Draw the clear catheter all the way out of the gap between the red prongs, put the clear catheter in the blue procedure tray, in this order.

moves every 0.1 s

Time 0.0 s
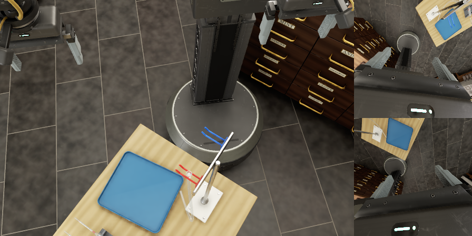C566 R436641343500600500401500487110e432571407 L557636354500600500401500487110e609558402

hold
R502502499499499499500
R504506497498498498500
R508513492495495495500 L500500500
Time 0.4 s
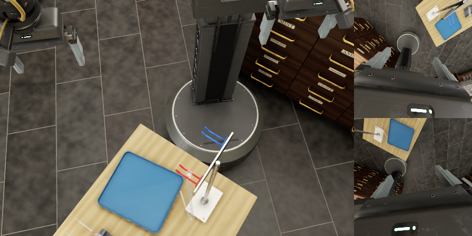C566 R437643342502600499401501486110e431572407 L557636354500600500401500487110e609558402

R513520488491492493496
R517526485488490491500
R519528483487489490486
R520528483486489489500
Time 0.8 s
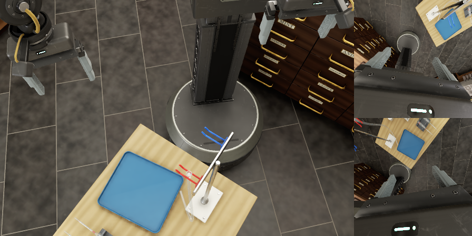C566 R444653336515598484405510471096e419582409 L557636354500600500401500487110e609558402

R522528483486489489484
R524528483485490489500 L501500500
R525528482485491489481
R525528483485491489500
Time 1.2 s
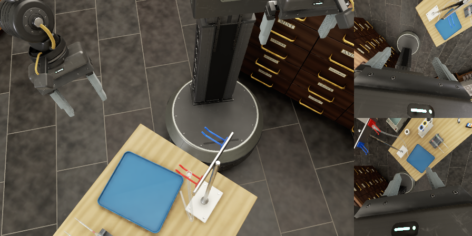C566 R453664329531590469411516457063e407600409 L557636354500600500401500487110e609558402

R525528484485491489481
R526528484484492489500
R528528484484492489489
R529527485484493489500
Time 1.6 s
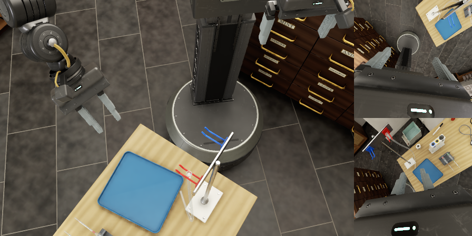C566 R463675323548576456420518443038e399621408 L557636354500600500401500487110e609558402

R530526485484493490500
R531525486484494490500
R531525486483495489500
R531524486483496489500
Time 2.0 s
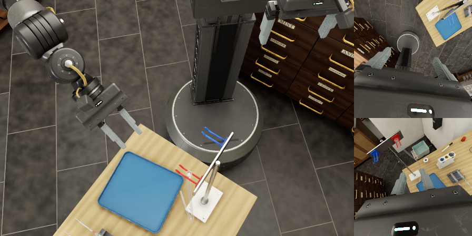C566 R475685318561557446427516434038e396645406 L557636354500600500401500487110e609558402

R532522486483497489500
R531520486483498490500
R532519486482499489500
R531517485482500490500
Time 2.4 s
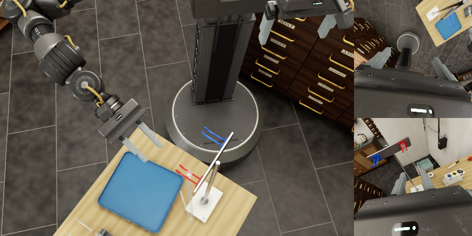C566 R487692312570534437431510429038e401673406 L557636354500600500401500487110e609558402

R531515485482501490500
R527510485483502491500
R524507485485503492500
R517503488488502494500
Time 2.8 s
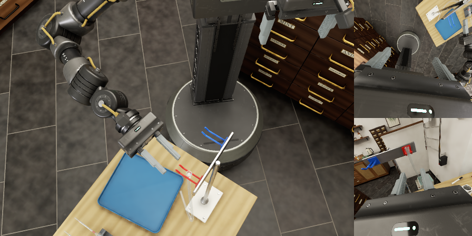C566 R497696306570512430429502429038e413698406 L557636354500600500401500487110e609558402

R512501491492502496500
R505500495495501498500
hold
hold
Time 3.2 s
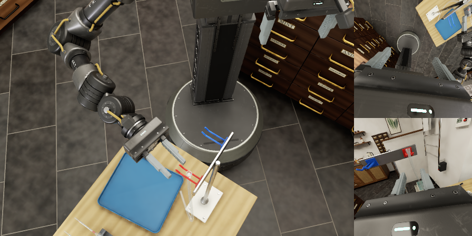C566 R499696304570505429429499430038e419705406 L557636354500600500401500487110e609558402

R501500500
R505500496
R510500490
R514500485
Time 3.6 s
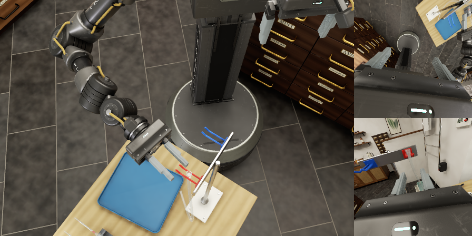C566 R502696302570505429429500430038e420706404 L557636354500600500401500487110e609558402

R515501483500500500493
R514501485
R510500488
R506500494
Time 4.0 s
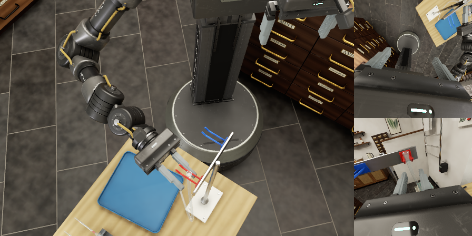C566 R506696296570505429429500430031e425709397 L557636354500600500401500487110e609558402

hold
hold
R500499500500500500469
hold
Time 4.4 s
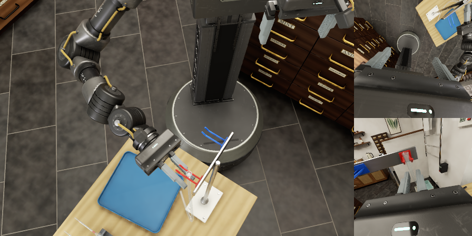C566 R507696296570505429429500430009e426709397 L557636354500600500401500487110e609558402

hold
hold
hold
hold
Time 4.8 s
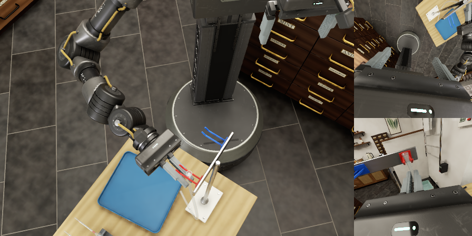C566 R507696296570505429429500430006e426709397 L557636354500600500401500487110e609558402

hold
hold
hold
hold
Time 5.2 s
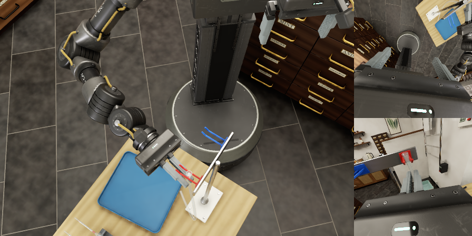C566 R507696296570505429429500430006e426709397 L557636354500600500401500487110e609558402

hold
R499498500
R498496501
R496493502
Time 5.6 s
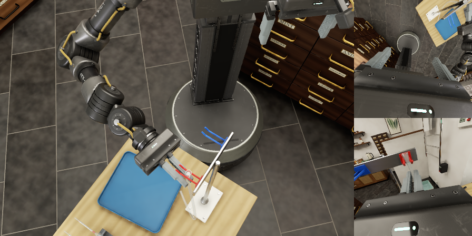C566 R506695296570505429429500430006e425709397 L557636354500600500401500487110e609558402

R493492505
R488491508
R483492511
R479491512
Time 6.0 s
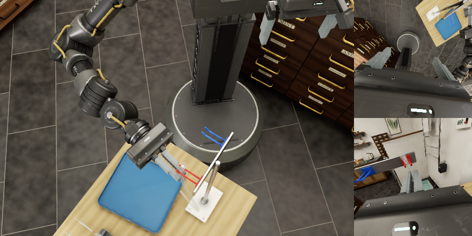C566 R501692299570505429429499430006e421705399 L557636354500600500401500487110e609558402

R477490512
R479484511
R481480510
R481476511
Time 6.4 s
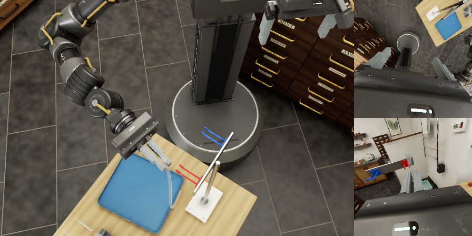C566 R493686304570505429429500430006e414698405 L557636354500600500401500487110e609558402

R477476512
R470477514
R465479515
R462483516
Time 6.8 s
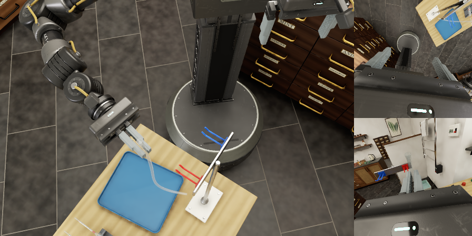C566 R481677309570505429429500430006e405687412 L557636354500600500401500487110e609558402

R460486516
R461493515500501500500
R464497514
R469501512
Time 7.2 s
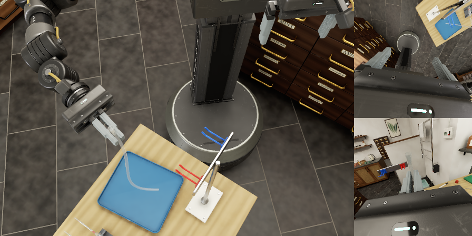C566 R466674315570505428428500430006e402682424 L557636354500600500401500487110e609558402

R473503510
R479505508
R483505506
R490504504
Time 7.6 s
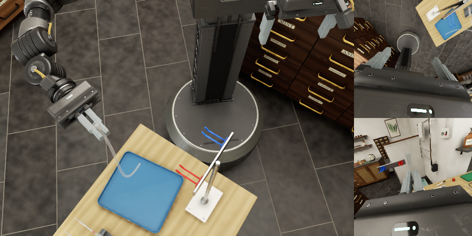C566 R458676318570505428428500430006e402683431 L557636354500600500401500487110e609558402

R494503502
R498502501
hold
hold
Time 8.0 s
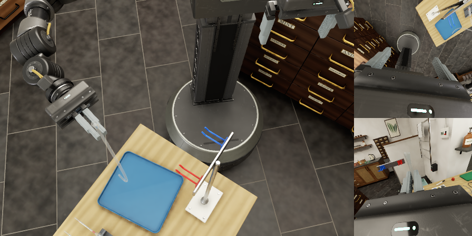C566 R457677318570505428428499430006e403683432 L557636354500600500401500487110e609558402

R500499500
hold
hold
hold
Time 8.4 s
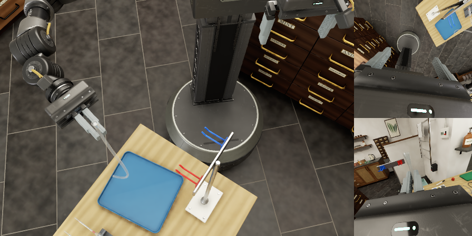C566 R457677318570505428428500430006e403683432 L557636354500600500401500487110e609558402

hold
hold
hold
hold
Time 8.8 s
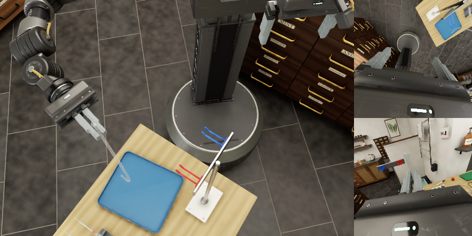C566 R457677318570505428428500430006e403683432 L557636354500600500401500487110e609558402

hold
hold
hold
hold
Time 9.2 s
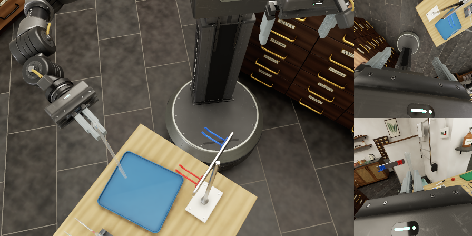C566 R457677318570505428428500430006e403683432 L557636354500600500401500487110e609558402

hold
hold
hold
hold
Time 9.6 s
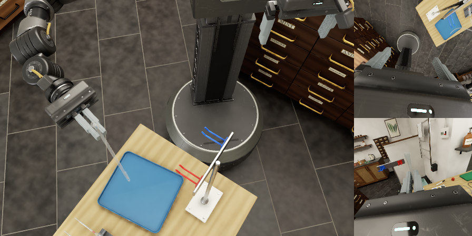C566 R457677318570505428428500430006e403683432 L557636354500600500401500487110e609558402

hold
hold
hold
hold
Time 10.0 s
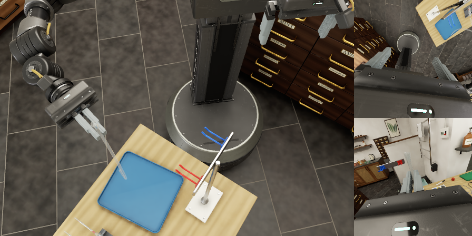C566 R457677318570505428428500430006e403683432 L557636354500600500401500487110e609558402

hold
hold
hold
hold
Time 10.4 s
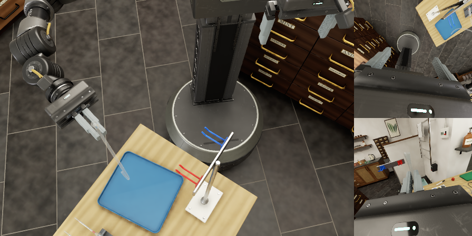C566 R457677318570505428428500430006e403683432 L557636354500600500401500487110e609558402

hold
hold
hold
hold
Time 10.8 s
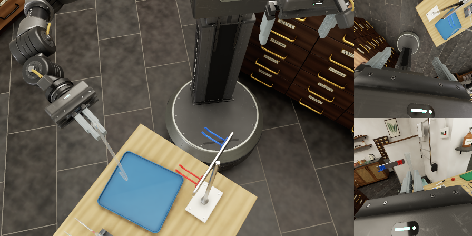C566 R457677318570505428428500430006e403683432 L557636354500600500401500487110e609558402

hold
hold
hold
hold
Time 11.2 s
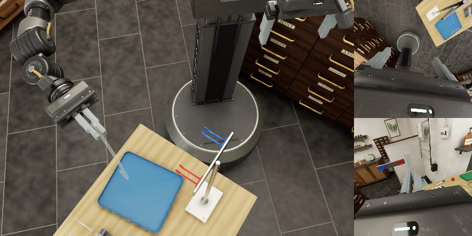C566 R457677318570505428428500430006e403683432 L557636354500600500401500487110e609558402

hold
hold
hold
hold
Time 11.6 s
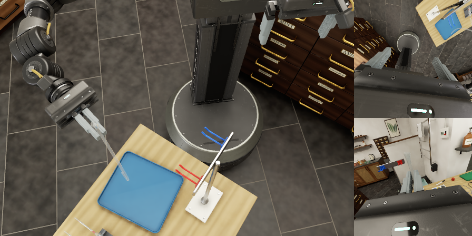C566 R457677318570505428428500430006e403683432 L557636354500600500401500487110e609558402

hold
hold
hold
hold
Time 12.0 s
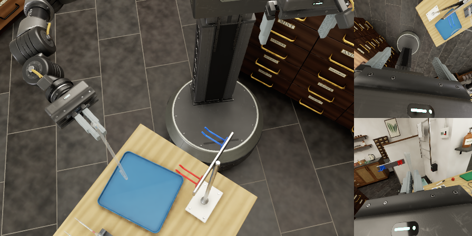C566 R457677318570505428428500430006e403683432 L557636354500600500401500487110e609558402

hold
hold
hold
hold
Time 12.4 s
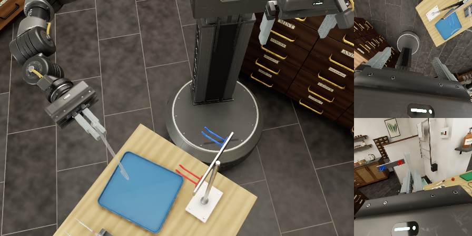C566 R457677318570505428428500430006e403683432 L557636354500600500401500487110e609558402

hold
hold
hold
R500506499
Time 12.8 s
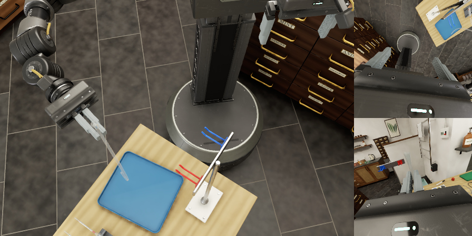C566 R457677318570505428428499430006e403683432 L557636354500600500401500487110e609558402

R499513499501500499500
R496524499502500496500
R493532501504500493500
R492536506506499488500
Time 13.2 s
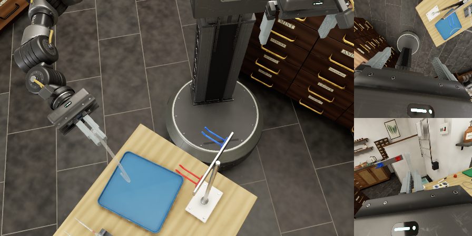C566 R455687318570503429429507430006e404687432 L557636354500600500401500487110e609558402

R492534511508498484500
R493531514509498481500
R494531514509498480500
R495531513508499480500
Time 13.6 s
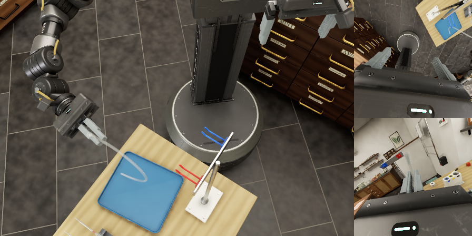C566 R452699324571493430435532431006e410696437 L557636354500600500401500487110e609558402

R496530511506499481500
R498531510505499480500
R501531509504500480500
R504531507504503480500
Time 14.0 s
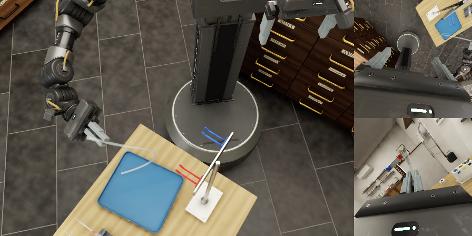C566 R452711327568479429447553434006e419706440 L557636354500600500401500487110e609558402

R505529505505506481500
R507526502507510483500
R508524500509512486500
R508521498510513488500
